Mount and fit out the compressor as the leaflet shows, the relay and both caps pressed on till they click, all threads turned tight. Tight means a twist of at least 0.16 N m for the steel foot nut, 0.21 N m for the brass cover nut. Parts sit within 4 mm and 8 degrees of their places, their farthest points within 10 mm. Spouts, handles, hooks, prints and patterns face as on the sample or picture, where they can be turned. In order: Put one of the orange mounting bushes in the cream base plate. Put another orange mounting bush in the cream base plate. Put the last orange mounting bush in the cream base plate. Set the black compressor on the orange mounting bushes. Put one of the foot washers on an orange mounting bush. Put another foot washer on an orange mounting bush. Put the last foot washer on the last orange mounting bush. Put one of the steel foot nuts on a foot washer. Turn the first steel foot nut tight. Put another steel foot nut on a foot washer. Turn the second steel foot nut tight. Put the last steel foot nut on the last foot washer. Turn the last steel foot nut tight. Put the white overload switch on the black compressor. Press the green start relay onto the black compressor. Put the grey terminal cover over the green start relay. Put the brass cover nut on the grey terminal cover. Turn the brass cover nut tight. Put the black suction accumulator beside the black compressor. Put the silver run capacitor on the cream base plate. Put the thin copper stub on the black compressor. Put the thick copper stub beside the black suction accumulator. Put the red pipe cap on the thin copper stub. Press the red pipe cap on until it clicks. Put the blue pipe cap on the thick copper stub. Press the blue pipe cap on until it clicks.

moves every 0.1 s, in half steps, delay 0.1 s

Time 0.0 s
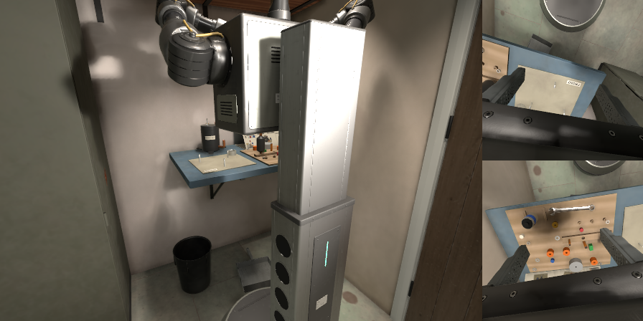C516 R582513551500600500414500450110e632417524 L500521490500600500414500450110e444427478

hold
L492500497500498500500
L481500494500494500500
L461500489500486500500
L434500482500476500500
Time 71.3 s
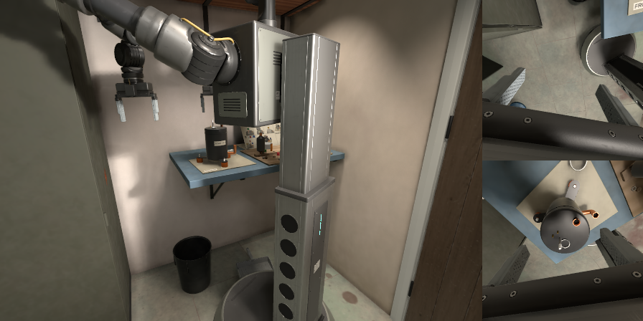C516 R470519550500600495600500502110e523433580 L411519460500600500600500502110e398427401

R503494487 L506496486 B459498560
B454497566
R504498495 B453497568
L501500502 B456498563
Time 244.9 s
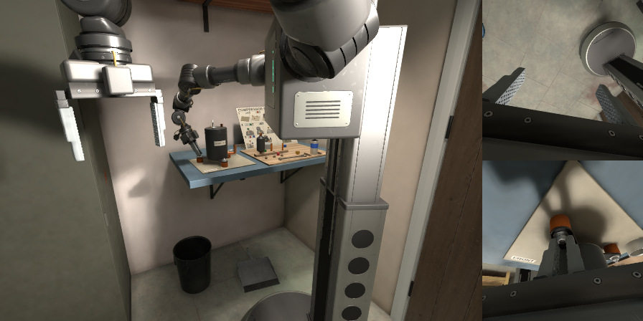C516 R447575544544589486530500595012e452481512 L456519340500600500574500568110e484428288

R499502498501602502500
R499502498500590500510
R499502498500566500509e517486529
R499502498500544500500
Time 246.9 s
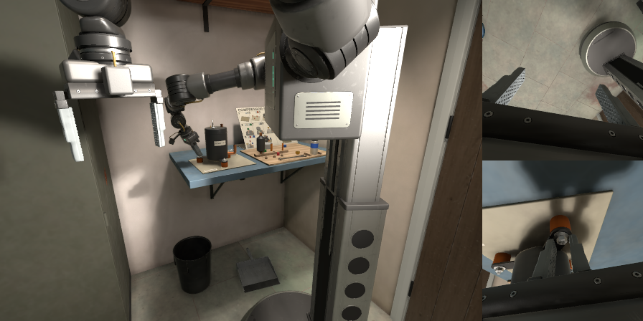C516 R446575545535589528437500578021e447494473 L456519339500600500574500568110e484428288

hold
hold
R500500500500500500500
R501500502
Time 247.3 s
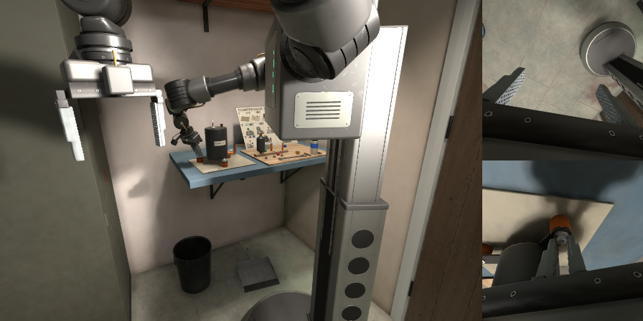C516 R446575545529589535423500564013e449497466 L456519339500600500574500568110e484428288

hold
R501500502500502500500
R501500502500516500500
R503500501500536500500
R503500501500566500500
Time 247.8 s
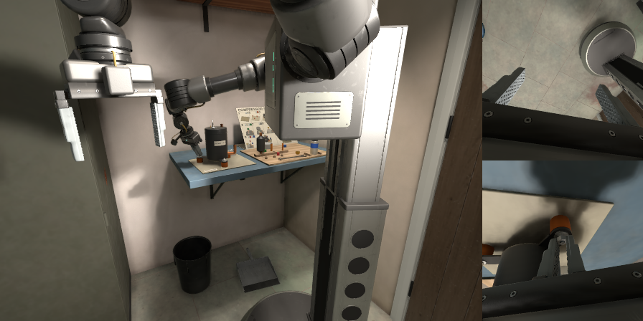C516 R446575545530589534426500567012e448497467 L456519339500600501574500568110e484428288

R504502498500592500500
R504502498500604500500e501436646
R504502498500608500500
R503502496500610500500
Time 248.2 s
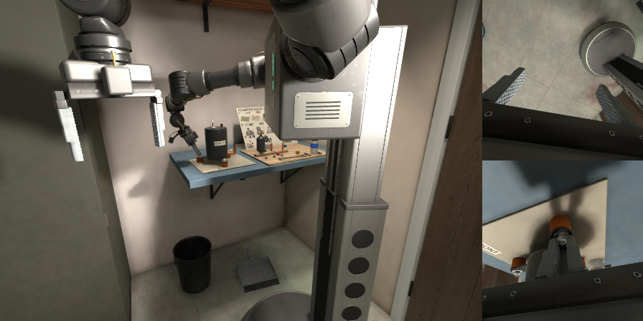C516 R446575545544589512474500596012e447487489 L456519339500600501574500568110e484428288

R503502496500610500500
R501502497501610502500
R501500497501610502500
R500500496500602500500
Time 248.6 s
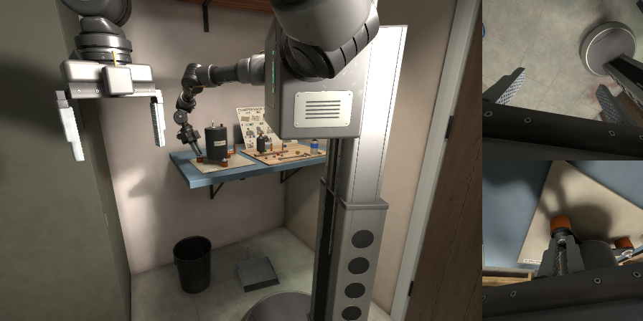C516 R446575544540589478548500588012e455479518 L456519340500600500574500568110e484428288

R501500497500590500500e530480550
R499500498500566500500
R501500497500542500500
R501500497500520500500
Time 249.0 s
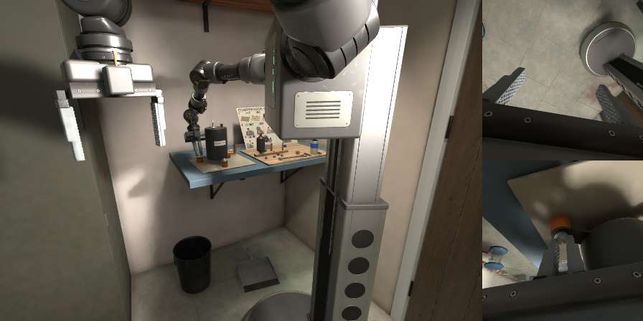C516 R446575544520589459590500543012e461475530 L456519340500600500574500568110e484428288

R502500499500508500500
hold
hold
R502500499500498500510
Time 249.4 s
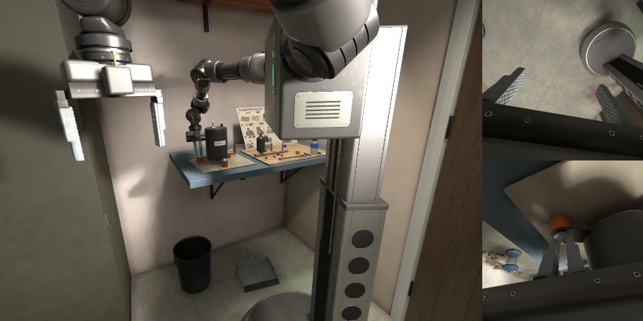C516 R446575544516589457594500534012e462474531 L456519340500600500574500568110e484428288

R502500499500498500509
hold
R499500498
hold
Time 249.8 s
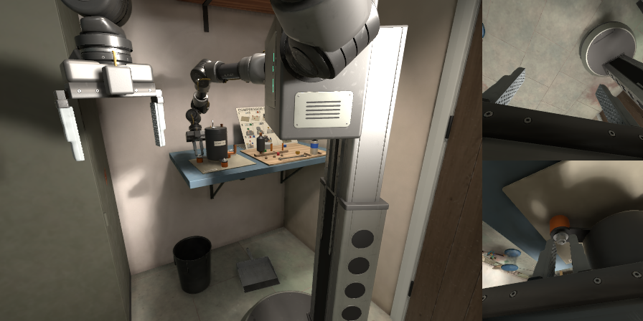C516 R446575544516589457594500535021e462474531 L456519340500600500574500568110e484428288

hold
R500500500500492500500
R501500502500476500500
R503500501500450500500
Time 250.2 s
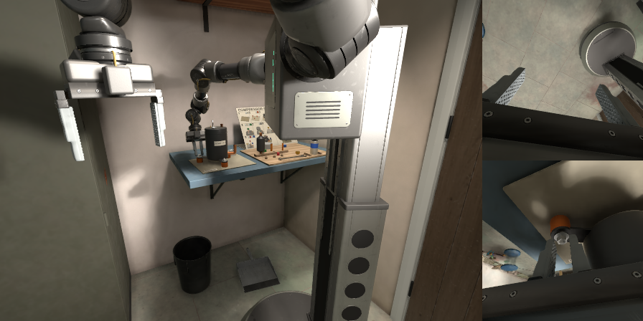C516 R446575544516589458594500535021e462474531 L456519340500600500574500568110e484428288

R503500501500420500500
R503500501500400500500
R501500502500392500500
R501500502502392499500e449520389
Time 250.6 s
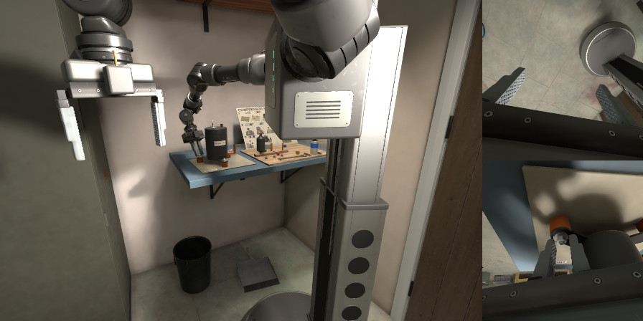C516 R447576544535589471564500577021e457479523 L456519340500600500574500568110e484428288

R501500502502392499500
R502498504500392500500
R500498504499392498500
R499498503500394500500
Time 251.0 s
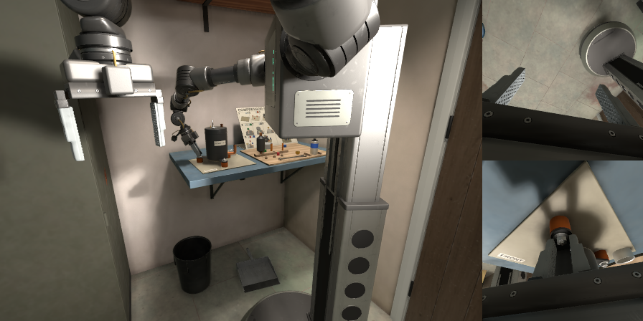C516 R447576545545589503494500600021e448485498 L456519339500600500574500568110e483428288

R499500503500402500500
R499498503500420500500
R499500503502444499500
R499500503502468499478
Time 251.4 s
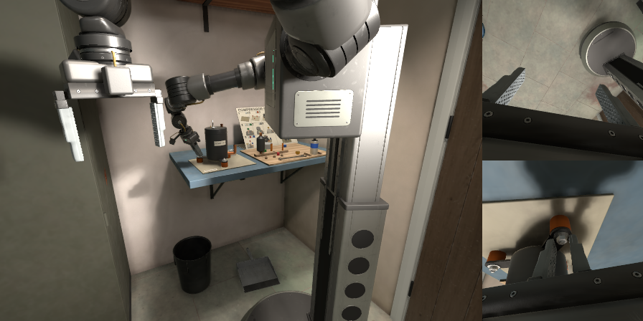C516 R446575545533589530433500574021e448495471 L456519339500600500574500568110e483428288

hold
hold
hold
hold
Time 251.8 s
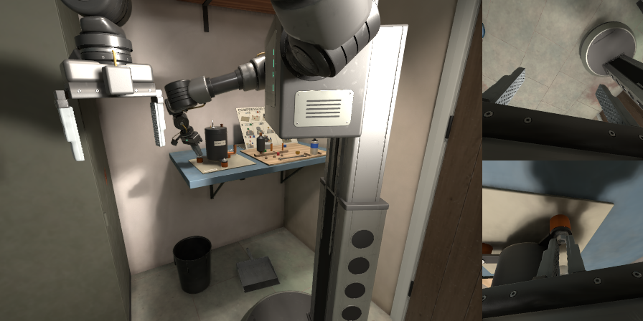C516 R446575545529589535423500564012e449498466 L456519339500600500574500568110e484428288

hold
R501502502500510500500
R501502502500526500500
R501502502500550500500
R502502499498578501500e485452602
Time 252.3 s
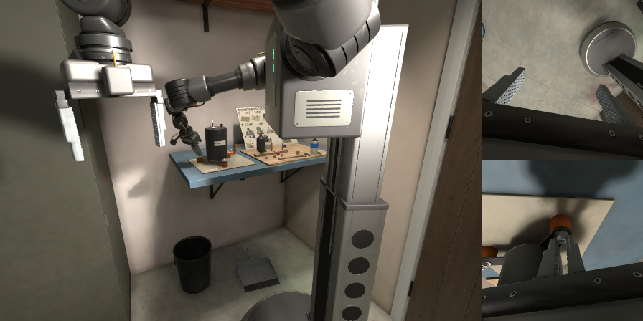C516 R446575545533589532431500573012e449497469 L456519339500600501574500568110e484428288

R502502499498600501500e495432638
R502502499498606501500e509426657
R501502497499608503500
R501502497501610502500
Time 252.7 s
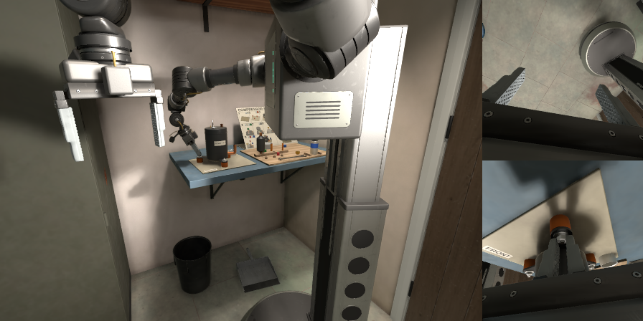C516 R447575545546589504492500600012e447485493 L456519339500600501574500568110e484428288

R499502498501610502500
R499502498501612502500
R499502498501606502500
R497502499501598502500e537480564
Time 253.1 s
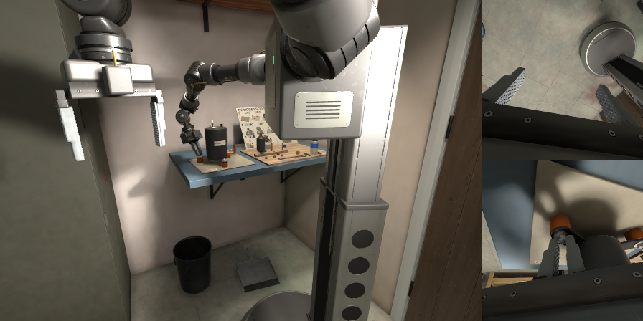C516 R446575544536589471564499577012e456478521 L456519339500600501574500568110e484428288

R497502499500580500510e523492540
R498502501500556500509
R500502500500532500500
R499498498
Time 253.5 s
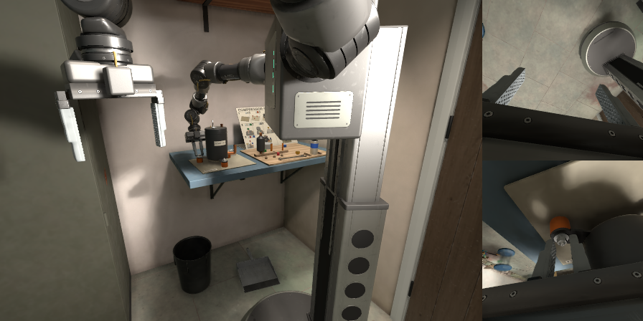C516 R446576544518589458593499538021e462475531 L456519340500600500574500568110e484428288

R501500497500494500500
R500498500500476500500
R503500501500450500500
R501500502500420500500
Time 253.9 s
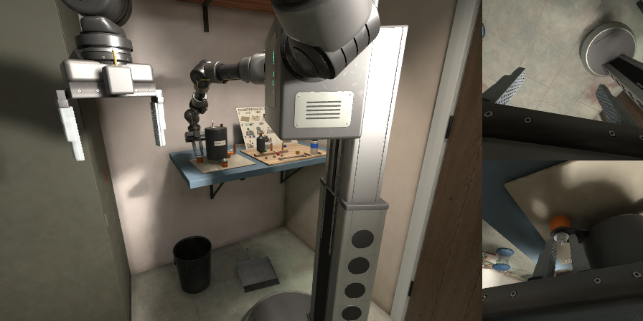C516 R446575544521589460589500545021e461475531 L456519340500600500574500568110e484428288

R503502501500400500500
R503500501500392500500
R503500501500392500500e451520388
R501498502500392500500
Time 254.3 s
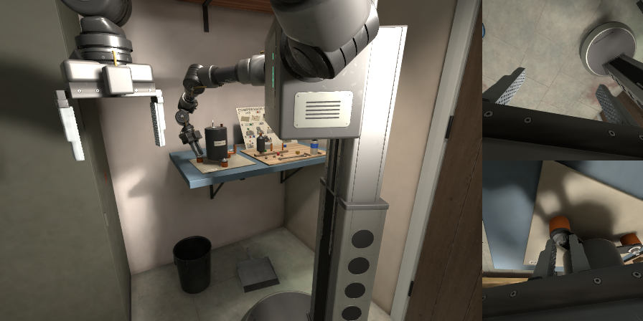C516 R447576544541589482540500592021e455481518 L456519340500600500574500568110e484428288

R502498504500390500500
R500498504500390500500
R497500504500394500500
R497500504502402499500
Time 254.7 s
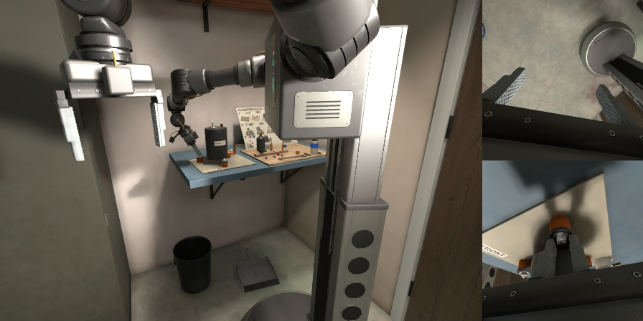C516 R447576545542589515466500594021e447487489 L456519339500600500574500568110e484428288

R499498503502420499500
R501498502499444498500
R499500503499470498478
R501502502500488500500
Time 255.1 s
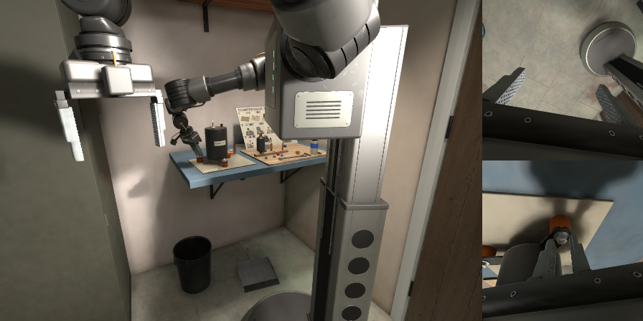C516 R446575545530589534425500566021e449497468 L456519339500600501574500568110e484428288

hold
hold
hold
hold
R502500504502510499500
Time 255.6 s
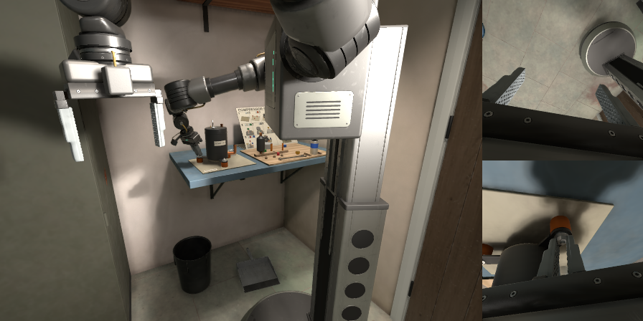C516 R446575545529589535423500564012e449498466 L456519339500600501574500568110e484428288

R502500504502526499500
R504502503500552500500
R503502501500580500500e486452604
R505502502500600500500e493432639
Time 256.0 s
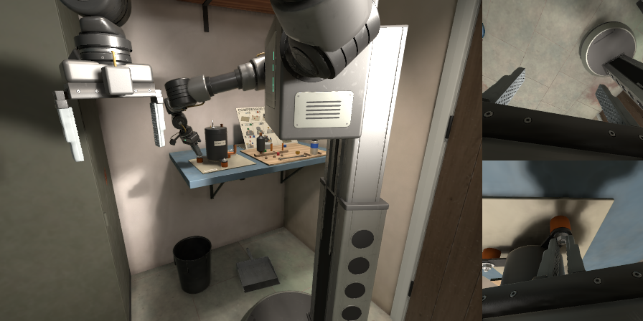C516 R446575545535589530435500576012e448495472 L456519339500600501574500568110e484428288

R504502500500608500500e507426658
R504502498498608501500
R504502498498610501500
R503502496501612502500
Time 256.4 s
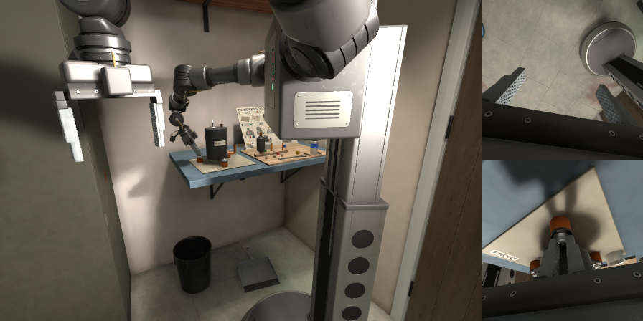C516 R446575544546589504492499600012e449482501 L456519339500600501574500568110e484428288

R501502497500612500500
R501502497500608500500
R501502497500598500500e537484564
R501502497500580500500e525492535
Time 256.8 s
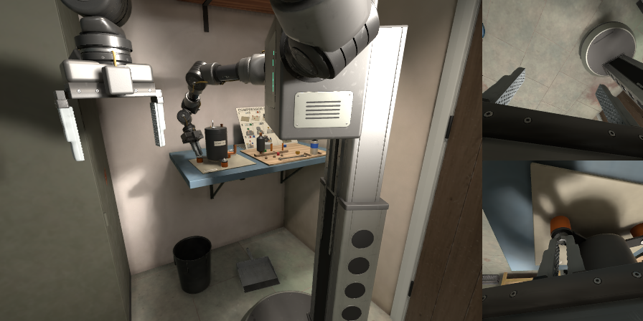C516 R446575544532589468570500571012e458476526 L456519340500600501574500568110e484428288

R501502497500554500500
R501502497499532498500
hold
hold
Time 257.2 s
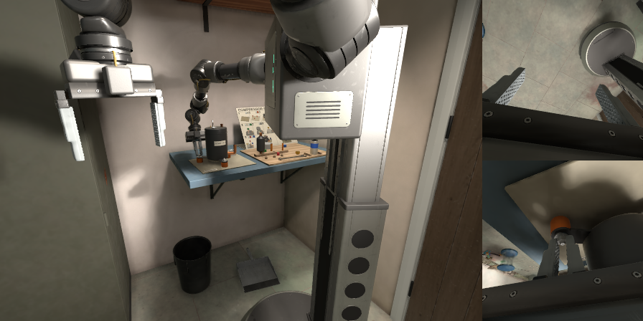C516 R446576544517589458592500538012e462474531 L456519340500600500574500568110e484428288

hold
R501502497500500500510
R501500497500500500509
hold
R500500500
